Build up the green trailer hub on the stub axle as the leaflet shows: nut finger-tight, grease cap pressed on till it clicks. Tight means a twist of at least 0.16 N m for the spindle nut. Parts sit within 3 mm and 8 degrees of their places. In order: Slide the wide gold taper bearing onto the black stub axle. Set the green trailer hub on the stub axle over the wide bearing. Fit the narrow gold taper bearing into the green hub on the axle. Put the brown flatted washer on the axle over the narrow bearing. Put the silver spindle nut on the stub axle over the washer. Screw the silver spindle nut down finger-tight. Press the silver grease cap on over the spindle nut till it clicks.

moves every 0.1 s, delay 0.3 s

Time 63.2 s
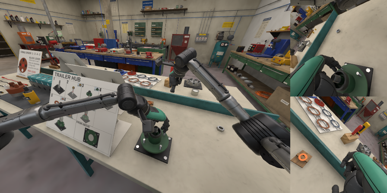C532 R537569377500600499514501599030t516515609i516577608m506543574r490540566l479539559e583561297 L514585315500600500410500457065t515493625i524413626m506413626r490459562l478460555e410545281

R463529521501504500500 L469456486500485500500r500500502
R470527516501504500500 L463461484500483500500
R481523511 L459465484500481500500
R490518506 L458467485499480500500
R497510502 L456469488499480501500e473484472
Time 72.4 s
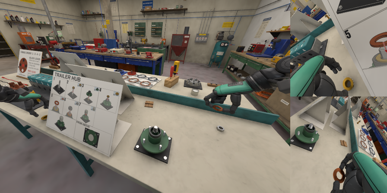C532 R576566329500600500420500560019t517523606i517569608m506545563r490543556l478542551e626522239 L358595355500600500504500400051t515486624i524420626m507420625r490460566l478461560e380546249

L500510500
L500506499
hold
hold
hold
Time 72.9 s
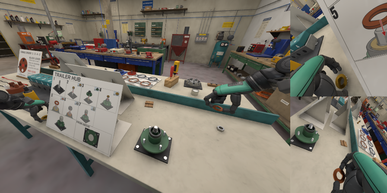C532 R576566329500600500420500560019t517523607i517569608m506545563r490543556l478542551e626522239 L358604355501600500504500400051t515486624i524420626m507420625r490460566l478461560e381549250

Rt499506498i501491496 Lt500495500i500505500m500505500
Rt500506498
Lt500495500i500505500m500505500
Lt500496500i500506500m500505500
Lt500496500i500506500m500505500
Lt500496500i500506500m500505500
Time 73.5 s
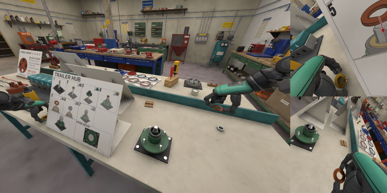C532 R576566329500600500420500560019t516523607i517568607m506545563r490543556l478542551e626522239 L358605355500600500504500400044t515483624i524424626m507424625r490460566l478461560e381549250

Lt500501500i500506500m500502500
Lt500497499i500502499
Lt500491499i499504499m500503499r500500498l501500498
Lt501484497i499505498m499506498r500500497l501500497
R500495500500498500500 L500494500t501487498
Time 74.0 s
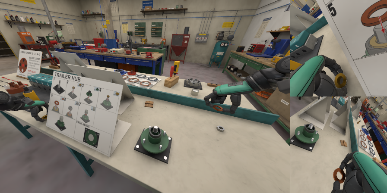C532 R576566329500600500420500560019t517523607i517568607m506545563r490543556l478542551e626522239 L358605355500600500504500400035t515480625i524431626m507429626r490460566l478461560e381549250

R500487500500496500500 L501484500t501487498i499507499m500507498r500500497l501500497
R500477499500492500500 L501470500r500500497
R499469497500489500500 L502458498t501486497i499508498l501500497
R499467498500488500500e501522522 L504451494t501485497m500507498r500500497e494482494
R502471499500490500500e499516521 L507452490499500501500l500500498e494482489
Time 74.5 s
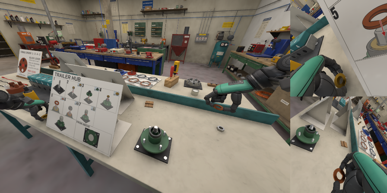C532 R576564329500600500418500558019t517523607i517568607m506545563r490543556l478542551e626523239 L358602355501600500504500400033t515478624i524431625m506430625r490460563l479461557e381549250

R503476500500491500500e497499514 L510455486r500499497l500500498e494486486
R502481500500493500500e496486506 L517456480500500500500l500499498e492487478
R500486500500494500500e496482503 L525459473500499499500
R499492500e498490500 L533465468
L539472466499499499500r500499499l500499499
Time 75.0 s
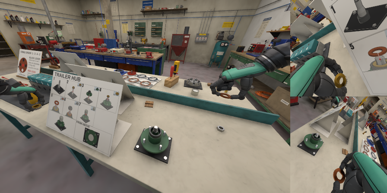C532 R576549328500600500409500542019t517523607i517568607m506545563r490543556l478542551e626530247 L361580351499600500504500400033t515478625i524432625m506430625r490460559l479461553e378541245

R500499500 L545478467499499500500
L548482469499498499500
L551484471500498499500t502484497r499499499l500499499
L552486473499498499500
L554488476
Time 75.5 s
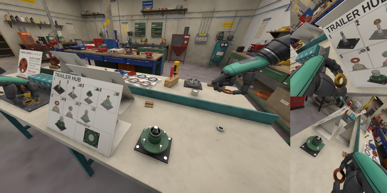C532 R576546329500600500407500537019t517523607i517568607m506545563r490543556l478542551e625525248 L380562335499600500507500400033t515478625i524432625m506430625r490458557l479459551e373537228

L555488478499498499500
L556489480
L557490482500498500500
L558491484e504492523
L558491486499499499500e506490528
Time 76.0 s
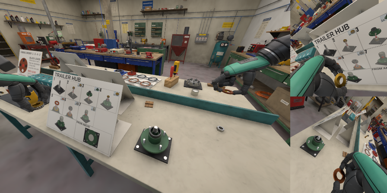C532 R576546329500600500407500537019t517523607i517568607m506545563r490543556l478542551e625525248 L406556322499600500511500401032t515478625i524432625m506430625r490458556l478458551e373536225

L558491487499499499500e509490534
L558492488e513488539
L558494490500499500500e517485542
L558495492
L559495494
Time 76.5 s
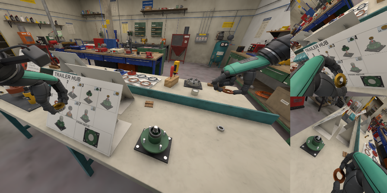C532 R576546329500600500407500537019t517523607i517568607m506545563r490543556l478542551e625525248 L432551314500600500513500401032t515478625i524431625m506430625r490458556l478458551e375533236

L560496497
L560497499
L559499501500501500500e543483541
L559501503500502500500e545485537
Ri501492498 L558504505500503500500e547489533
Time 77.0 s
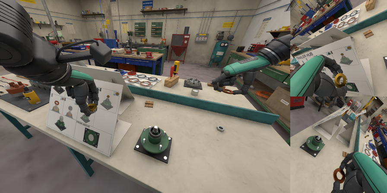C532 R576546329500600500407500537019t517523607i517568607m506545563r490543556l478542551e625525248 L462549310500600500514500401032t515478625i524431625m506430625r490458556l478458551e387525259

L558509506500503500500e548492529
L556513509500503499500
L553520510500504499500
L547528510501504499500
L535534508501503500500
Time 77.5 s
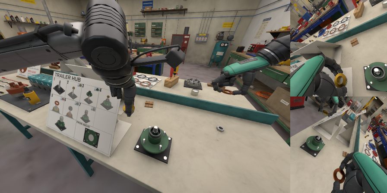C532 R576546329500600500407500537019t517523607i517569608m506545563r490543556l478542551e625525248 L492551312499600499511500401032t515478625i524431625m506430625r490458556l478458551e411519278

L521535506
L510530504500501499500e506510504
L503521501e501508502
L500510500e500505501
Le499504501
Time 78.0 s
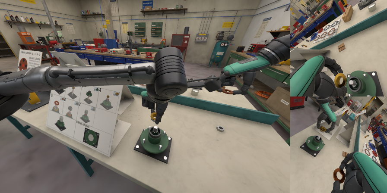C532 R576546329500600500407500537019t517523607i517569608m506545563r490543556l478542551e625525248 L513565316499600500506500400032t515478625i524431625m506430625r490458556l478458551e429523286

L500499500
hold
hold
hold
hold
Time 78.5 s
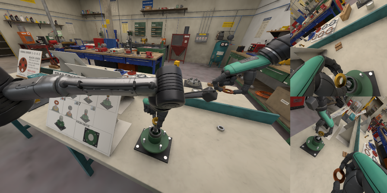C532 R576545328500600500407500537019t517523607i517569608m506545563r490543556l478542551e625525248 L514570316500600499505499400032t515478625i524431625m506430625r490458556l478458551e429525286

R500499499
L500500500
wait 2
L499503499
L498507499
L498510499501500500500
L498510500
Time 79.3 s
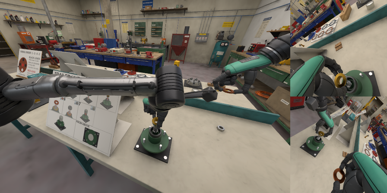C532 R576545328500600500407500537019t517523607i517569608m506545563r490543556l478542551e625525248 L514570316500600500505500400032t515478625i524431625m506430625r490458556l478458551e429525286

L499509500
L500508499
L500508499
L500509500
L500509500
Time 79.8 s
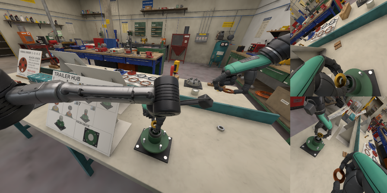C532 R576545328500600500407500537019t517523607i517569608m506545563r490543556l478542551e625525248 L514575316500600500505500400032t515478625i524431625m506430625r490458556l478458551e428527287

L500509500
L500509500
L499508500e501501500
Le499497499
L499501500
